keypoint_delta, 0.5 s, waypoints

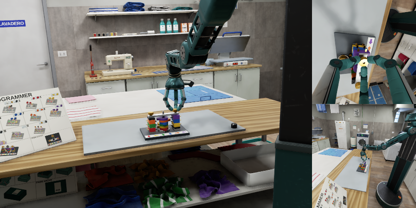R 76 339 1307, -4 96 -28, -16 -28 -95, 21, tips 0 -19 152, 16 9 152, -17 10 151. Base. Camera 473, -1 23 97, 100 5 0

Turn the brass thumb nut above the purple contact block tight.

R528500476463496514429504575t500505498i495497498m504497499 B500500500
